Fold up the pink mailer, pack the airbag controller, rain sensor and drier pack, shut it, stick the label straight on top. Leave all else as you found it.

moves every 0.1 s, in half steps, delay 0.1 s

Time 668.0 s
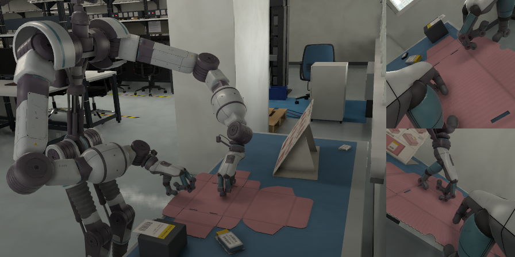C518 R478672577530594486586467461031t524523634i524594636m508554593e362611509 L525673582502600503542497591031t524477634i524405636m509446593e511561694

R526472489507500514500
R532466485510500519500
R539464483509502521500t502504497
R546464482509502521500e554476485 Li498491505
R554476479508500516500
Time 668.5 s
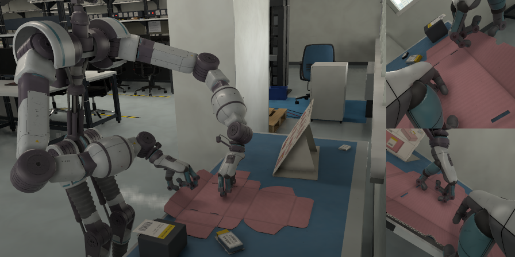C518 R481666575517598492589482459031t523523634i524593636m508554593e370606506 L525673582502600503542497591031t524477634i524405636m509446593e511561694

R559496476
R563510472501502503500 Li498492505
R567518469t503502500
R566506471t501501501e535494503
R560500475t500500502e534490501 Li498492506
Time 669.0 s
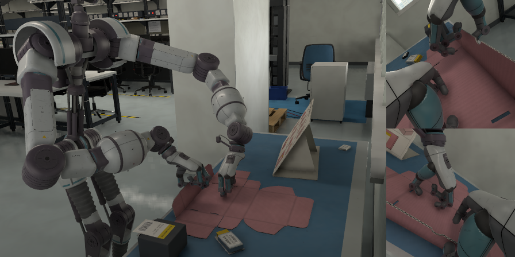C518 R493664570510599495590489459028t525526632i524594636m508554593e378604506 L525674581501600503542497591031t524477634i524406636m509446593e512561694

R553506476e527492502
R548512478t499500501 Li498493506
R537516483
R521520491
R509520495t499500500
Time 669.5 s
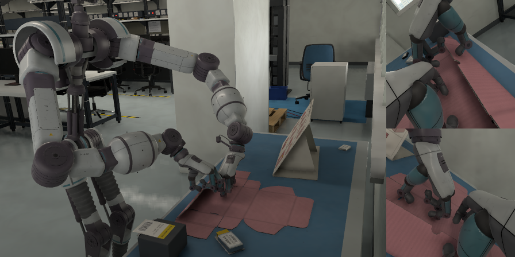C518 R503666566511599495590488458030t525524634i524594636m508554593e383603507 L525673581502600503542497591030t524477634i524406636m509446593e512561693

R506520496
R507522494t499500501
hold
Li498493505
Rt500498503
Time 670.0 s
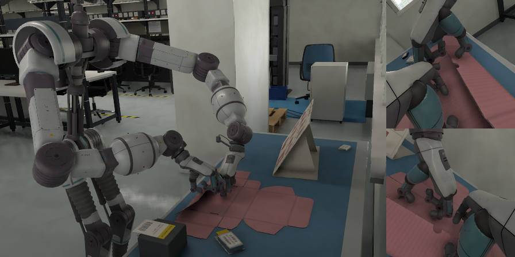C518 R503667566511599495590488458028t523525632i524593636m508554593e383604508 L525673581502600503541497591031t524477634i524406636m509446593e511561693

hold
Rt500497504 Li499493504
Rt501497504
hold
R505520493t501497504 Li499494504
R505524493t501497504
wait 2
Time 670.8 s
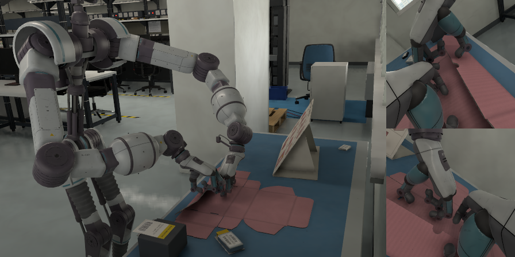C518 R503667566510599495590489458029t523524633i524594636m508554593e383604508 L525673581502600503541497591031t524477634i524406635m509446593e511561693

Rt501496505 Li499495505
hold
hold
Rt502497504
hold
hold
Li499495505
hold
Rt502499503
hold
hold
Rt501500503
hold
hold
Rt502501502
hold
Li499496505
Rt502502502
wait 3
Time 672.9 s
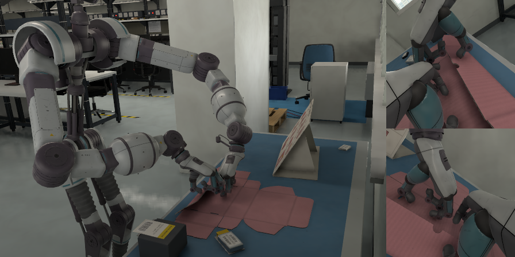C518 R503668566510599496590489459031t524523634i524593636m508554593e383604508 L525673581502600503541496591030t524477634i524407636m509446593e512561693

hold
hold
Rt502503501
hold
hold
hold
R507520494
hold
hold
hold
hold
hold
Rt502503502
hold
hold
hold
hold
hold
hold
Li499495504
hold
hold
hold
hold
hold
hold
Rt502504502
Rt502504501
Li499496504
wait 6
Rt501503502
hold
hold
hold
hold
hold
Rt502504502
hold
hold
hold
hold
Li499497504
Li500497504
Rt502504503
hold
hold
hold
hold
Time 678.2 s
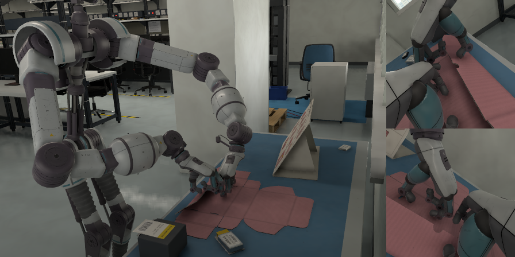C518 R503668566510599495590489459030t524523634i524593636m508554593e383604508 L525673581502600503541496591030t524477634i524407636m509446593e512561693

hold
hold
hold
hold
hold
Rt502504502
hold
Rt503505502
hold
hold
hold
hold
hold
hold
hold
Rt502505501
hold
Li500496504
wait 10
Rt502504502
hold
hold
hold
hold
R507506492
R505492493
R495486496499498497500 Li500497505
R482484501499496497500t501506500e485488483
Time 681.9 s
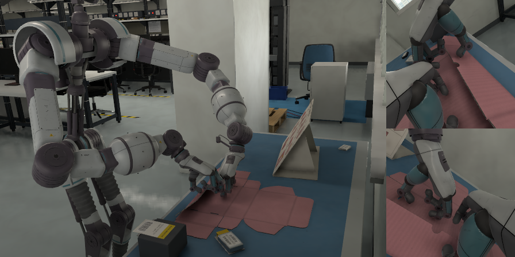C518 R503666566511599495590488459030t526524636i524594636m508554593e382604507 L525674581502600503542496591030t524477634i524407635m509446593e512561693

R464490509
R456492517500498500500
R465486512t499500499 Li499496505
R481468503 L497528512i499495505
R488448497t498498499e497478481 L495512513507500499500
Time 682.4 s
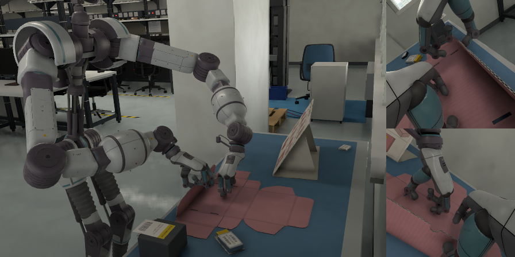C518 R494660568512599495591487460027t526527635i524593636m508554593e377602504 L525673581502600503542496591030t524477634i524407636m509446593e512560693

R484438496t498498499e498474478 L486496514507498499500
R484440496t499497499e499474480 L459484520505498498500e512454513
R481456499501500503500 L430480523503498497500i500499501
R468478489504500510500 L413482529i501502498
R447500476507500520500 L411498533i501504496e504468521
